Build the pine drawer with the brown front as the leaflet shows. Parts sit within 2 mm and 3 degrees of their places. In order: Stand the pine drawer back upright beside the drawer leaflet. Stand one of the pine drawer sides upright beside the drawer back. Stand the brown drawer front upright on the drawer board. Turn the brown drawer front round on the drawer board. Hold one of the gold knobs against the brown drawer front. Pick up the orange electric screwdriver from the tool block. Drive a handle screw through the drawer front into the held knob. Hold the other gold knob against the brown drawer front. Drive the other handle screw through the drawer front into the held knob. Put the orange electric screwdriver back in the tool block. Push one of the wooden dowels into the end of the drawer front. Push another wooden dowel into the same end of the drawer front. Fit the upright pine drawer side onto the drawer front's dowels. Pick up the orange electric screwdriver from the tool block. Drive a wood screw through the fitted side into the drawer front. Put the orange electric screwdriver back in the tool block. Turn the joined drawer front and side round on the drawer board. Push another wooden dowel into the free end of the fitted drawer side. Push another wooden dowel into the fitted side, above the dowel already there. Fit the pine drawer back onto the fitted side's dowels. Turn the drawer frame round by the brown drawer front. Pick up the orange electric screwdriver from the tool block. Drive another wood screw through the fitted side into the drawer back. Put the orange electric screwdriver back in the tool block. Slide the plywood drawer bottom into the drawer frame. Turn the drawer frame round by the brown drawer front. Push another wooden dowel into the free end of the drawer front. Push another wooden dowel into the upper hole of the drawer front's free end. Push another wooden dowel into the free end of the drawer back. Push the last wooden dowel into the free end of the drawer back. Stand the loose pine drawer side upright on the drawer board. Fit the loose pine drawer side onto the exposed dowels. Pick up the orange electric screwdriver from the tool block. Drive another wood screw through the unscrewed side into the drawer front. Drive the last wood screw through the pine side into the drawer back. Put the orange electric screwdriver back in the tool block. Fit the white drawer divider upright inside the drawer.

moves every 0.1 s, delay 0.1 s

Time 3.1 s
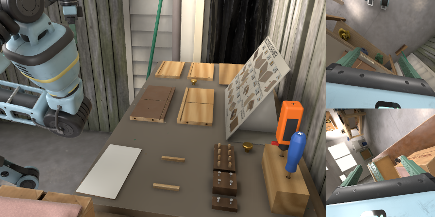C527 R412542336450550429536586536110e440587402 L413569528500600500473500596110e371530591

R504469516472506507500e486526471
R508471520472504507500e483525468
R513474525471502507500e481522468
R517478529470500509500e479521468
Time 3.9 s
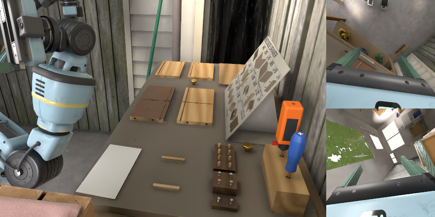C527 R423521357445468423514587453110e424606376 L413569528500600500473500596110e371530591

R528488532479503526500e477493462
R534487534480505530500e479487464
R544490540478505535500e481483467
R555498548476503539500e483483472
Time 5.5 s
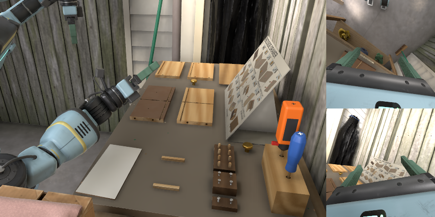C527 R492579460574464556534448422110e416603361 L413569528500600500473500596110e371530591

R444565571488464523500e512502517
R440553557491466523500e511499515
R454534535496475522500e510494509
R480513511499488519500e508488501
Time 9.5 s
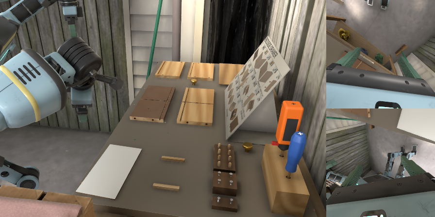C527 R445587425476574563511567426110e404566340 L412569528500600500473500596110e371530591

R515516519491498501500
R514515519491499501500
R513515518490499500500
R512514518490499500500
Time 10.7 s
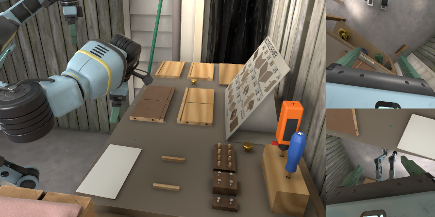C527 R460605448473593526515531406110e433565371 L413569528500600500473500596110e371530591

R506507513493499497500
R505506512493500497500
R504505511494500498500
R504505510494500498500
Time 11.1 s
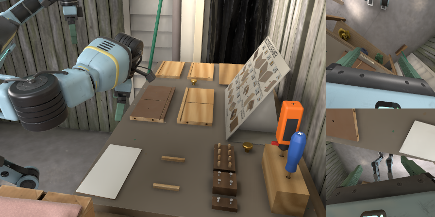C527 R462608453476596515516519403110e437564380 L413569528500600500473500596110e371530591

R504504510494500497500
R504503509495500497500
R503503508495500498500
R503503507496500498500
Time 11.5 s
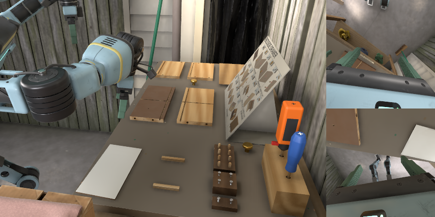C527 R464609457479598507517511402110e439563387 L413569528500600500473500596110e371530591

R502502507496500497500
R502502506497500498500
R502501505497500498500
R501501504
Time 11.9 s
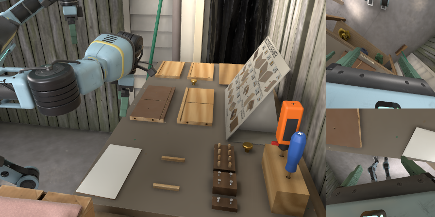C527 R465611460482598501517504402110e441563392 L412569528500600500473500596110e371530591

R501501503498500499500
R501502502498500499500
R501501502
hold
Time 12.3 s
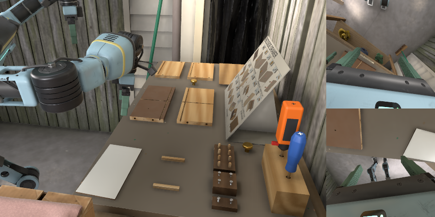C527 R466611462484599498517501402110e441562394 L413569528500600500473500596110e371530591

hold
hold
R499519501500500500460 L505506503500513500460
R499535501500500500460 L511512505499526501460
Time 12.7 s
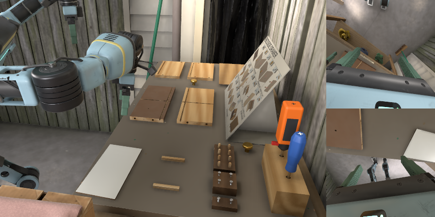C527 R466612462484599498517500402110e441562395 L413569528500600500475500597110e371530591

R500528500500499500460 L514516506499531502460
R501509500500499499460 L513515506499531501460
R500501500500500499460 L512515506499531501460e506512501
R499500500500501500460e500496500 L512514506499531501460
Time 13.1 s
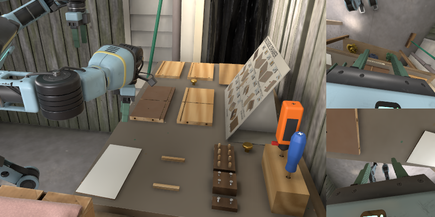C527 R466621462485599497518500402053e441567395 L418576531498600499520502598056e375537592

R500500500500500500460 L513515506499531501460
R501500500500500500469 L513515506499531501466
R500500500 L513515506498531501500
L512515506498531501500
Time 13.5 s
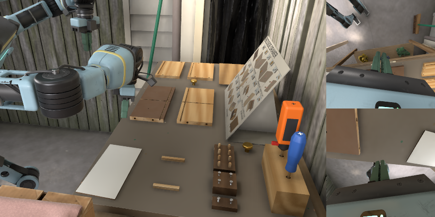C527 R466621462485599497518500402000e441566394 L424582534495600499562504579000e377542592

L512515506498531500500
L513514506498531500500e505512499
L513514506498531500500e505509498
L513515506498531501500e505510498
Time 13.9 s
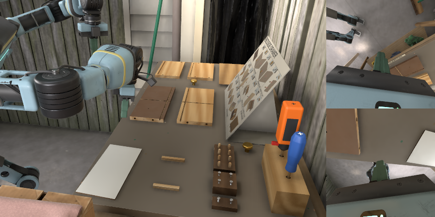C527 R466621462485599497518500402000e441567394 L429588536493600498590507543000e380549592

L513515506498531501500e505511498
L512516507497531501500e506511497
L513514506497531500500
L513515506497531500500
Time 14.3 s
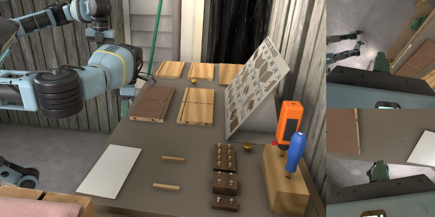C527 R466621462485599497518500402000e441566394 L434595539491600497600509498000e383553590

L512514506497531500500
L512514506497531500500
L513515506496531500500
L513515506496530500500e506508495
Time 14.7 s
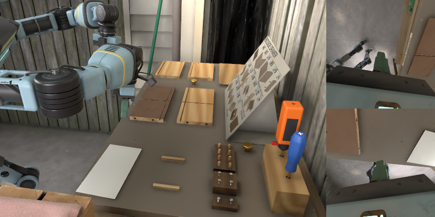C527 R466621462485599497518500402000e441566394 L440601542489599497588509453000e385558589

L513515506496530500500e505506495
L513514506496531500500e506506494
L512514506496531500500e506507494
L512516507496531501500e505508494
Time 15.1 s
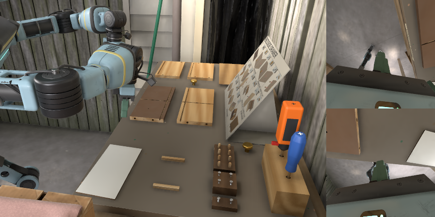C527 R466621462485599497518500402000e441566394 L445607544487599497559505419000e387561586

L513514507496531500500
L512514505496529500500
L507509503498518500500
L502503501499507500500
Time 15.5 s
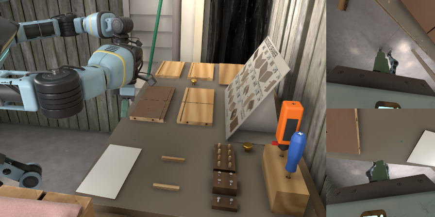C527 R466621462485599497518500402000e441567394 L450614547484599497520500402000e390565583

hold
hold
hold
B505503497
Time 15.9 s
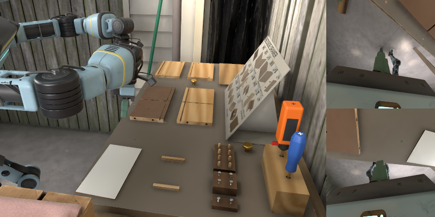C527 R466621462485599497518500402000e441567394 L451614547484599497517500401000e391566583

B513507492
B522512486
B531516480
B540521475
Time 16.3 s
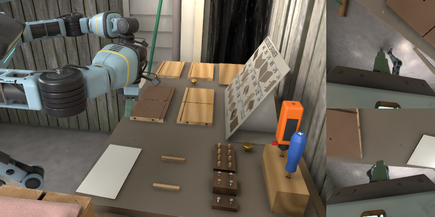C527 R471621463485599498515500401000e444567396 L458613548485599498514500401000e397566585

B547524470
B552527467
B557529464
B560530462
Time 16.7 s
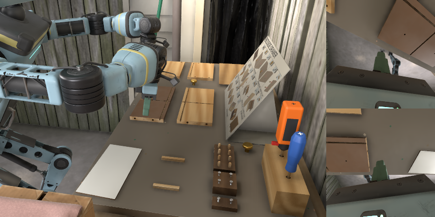C527 R487621465485599499506500400000e453567400 L482614551484599499505500400000e423566593

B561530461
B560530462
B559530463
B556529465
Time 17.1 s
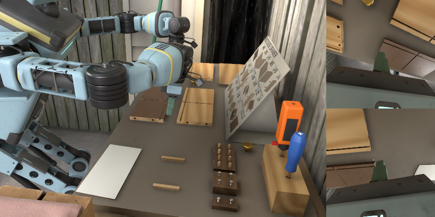C527 R508621466484599501494500400000e467567405 L513614552484599501494500400000e459566600

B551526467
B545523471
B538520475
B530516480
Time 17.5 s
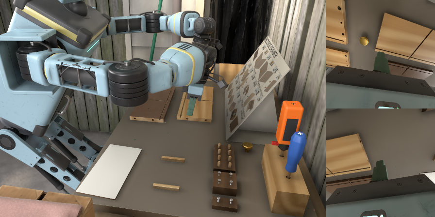C527 R525621465485599502485500401000e479567408 L538614550484599502484500401000e490566603

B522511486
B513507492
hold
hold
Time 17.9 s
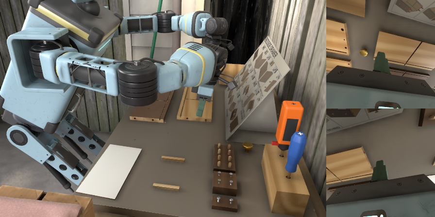C527 R532621464484599503481500402000e484567409 L548614548484599503481500402000e505566603

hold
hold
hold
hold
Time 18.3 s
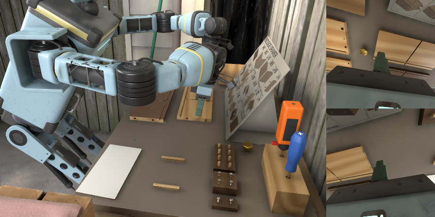C527 R531621464485599503481500402000e484567409 L548614548484599503481500402000e505566603

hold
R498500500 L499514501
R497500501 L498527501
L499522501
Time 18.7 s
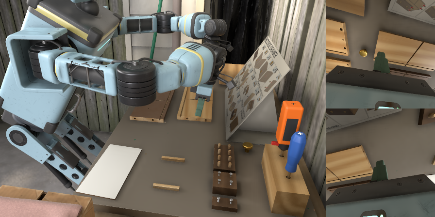C527 R531621464485599503481500402000e484567409 L547618549484599503481500402000e505567604

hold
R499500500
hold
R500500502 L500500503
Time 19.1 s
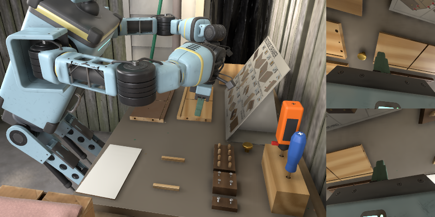C527 R530621464485599503481500402000e484567409 L547621549484599503481500402000e504569604

R500502514500500501500 L499502517
R499503525501500502500 L499503530
R499502521 L500502524
R500501508 L500501509
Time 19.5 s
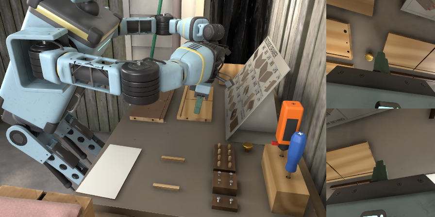C527 R530622471483598504481500402000e486567413 L547622557484599503481500402000e503570609

hold
hold
R501510501 L500510499
R501520503 L499520498e501505498
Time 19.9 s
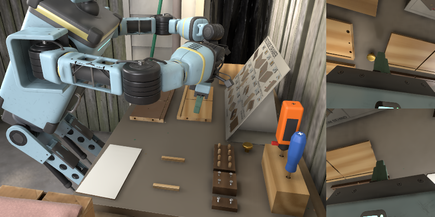C527 R530622471483598504481501402000e487568414 L547622557485599503481500402000e502570611

R501523502 L499523497e502507496
R501519501 L500517497
R500514501 L500514498500500500500
R500511501 L500511499
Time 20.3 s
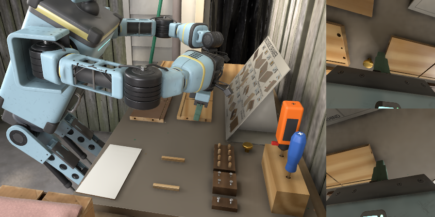C527 R531631472483598504481500402000e487572415 L547631556484599503481500402000e502573610

R501506502 L499506498
R501502504 L499502496
R501500505 L499500495
R500500505 L499500495
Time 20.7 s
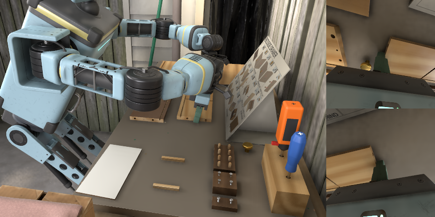C527 R531633473483598504481500402000e488574416 L546633555484599503481500402000e502575609

hold
hold
R501488504501500498500e501492500 L500488495499500499500
R502477503501500496500e500485497 L501477494499500497500
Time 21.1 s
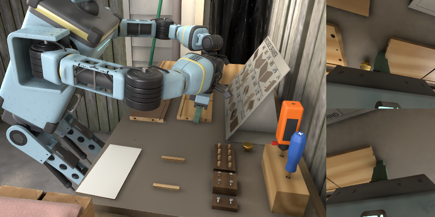C527 R531633473483598503481499402000e488574416 L546633555484599504481501402000e502575609

R505474502500500491500 L503474493497501492500
R506480501499500487500 L504480491496501488500
R508483500499499486500 L506483491496500486500
R509485500499499485500 L506485491496500486500
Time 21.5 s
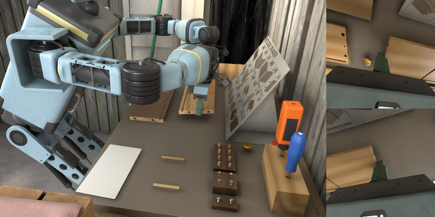C527 R533624472496600500481499402000e487568414 L548624554498600502481502402000e502571612

R508486500499500485500 L507486491495501486500
R508485500499500485500 L506486491495501486500
R508485500499500485500 L506486491496501486500
R508486500499499485500 L506486491496501485500e496493508
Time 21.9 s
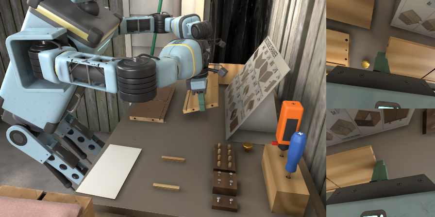C527 R536619470517598496481499402000e484565410 L552619552519598498481501402000e499569617

R508486500499499484500 L506486491496500485500
R507486500499499484500 L506487491496501486500
R507487500499499485500 L506488491496501486500
R508488500499499485500e496494495 L506488491495501485500
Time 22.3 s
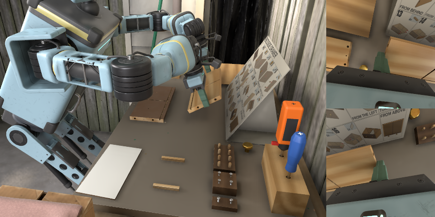C527 R539614468538592492481500402000e482562406 L555614550539592494481502402000e497567621

R507489500499499485500e496493496 L505489491495501485500
R507490501499499485500e497497497 L505490491496501485500
R507491500499499485500 L506491491496501485500
R506494500499499485500 L505495491496501486500
